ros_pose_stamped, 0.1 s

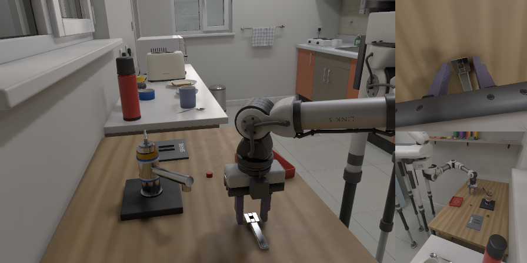R 691 22 19, -2 -7 -100, -94 33 0, 42. Base. Camera 1010 450 413, -40 -85 -35, -89 44 -5
pose: {position: {x: 0.6905, y: 0.0220, z: 0.0188}, orientation: {x: 0.580, y: -0.814, z: 0.020, w: 0.029}}
gripper: {position: 0.0415}
base: {forward: 0.0000, left: 0.0000, turn_left: 0.000}

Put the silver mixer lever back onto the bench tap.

pose: {position: {x: 0.6902, y: 0.0218, z: 0.0153}, orientation: {x: 0.580, y: -0.814, z: 0.021, w: 0.028}}
base: {forward: -0.0002, left: -0.0002, turn_left: 0.000}
